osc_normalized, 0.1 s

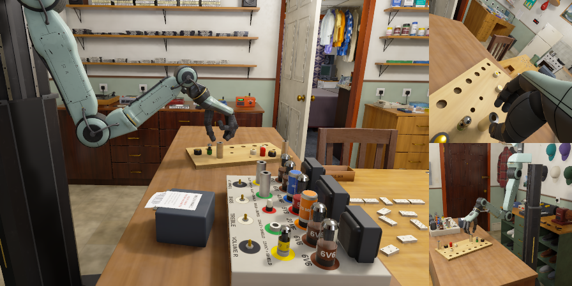R 472 359 103, 4 3 -100, 73 68 5, 33, tips 20 31 148, 30 82 150, 8 82 149, -13 48 80. Base. Camera 863 -609 388, -38 88 -29, 92 40 1

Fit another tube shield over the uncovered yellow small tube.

[0.000, 0.000, -0.045, 0.000, 0.000, 0.000, 0.55, 0.001, 0.009, 0.000, 0.000, -0.006, 0.000, 0.000, -0.006, 0.000, 0.000, 0.000, 0.000, 0.000, 0.000, 0.000]
